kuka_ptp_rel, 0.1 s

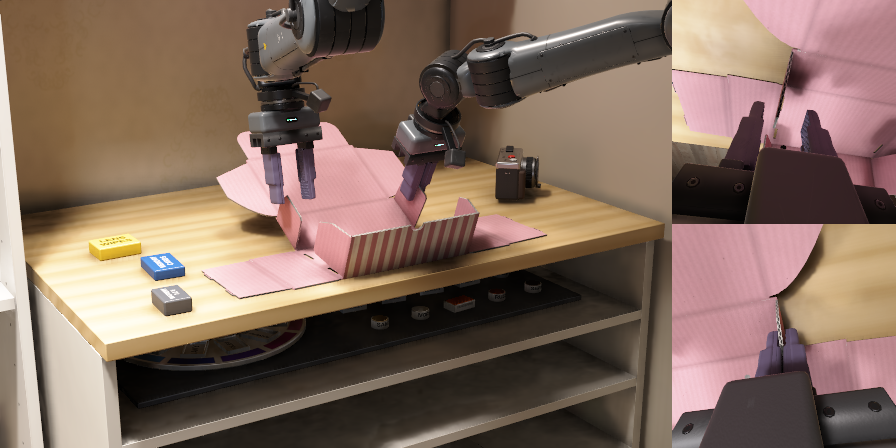R joints 6 10 -39 79 11 -56 31, 485 -99 64, 45 -1 -89, -1 -100 0, 6. L joints 21 -6 -10 58 -16 -91 26, 487 111 88, -19 0 -98, -1 -100 0, 40. Torso joints 645. Base. Camera -918 840 527, 83 -47 -29, -50 -87 -1

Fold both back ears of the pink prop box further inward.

R: PTP_REL {A1 -0.87, A2 1.07, A3 -3.14, A4 0.10, A5 5.07, A6 4.39, A7 -0.49}
R: GRIP(0.0)
L: PTP_REL {A1 0.24, A2 0.17, A3 -0.49, A4 -2.02, A5 0.35, A6 1.85, A7 -0.06}
L: GRIP(24.0)
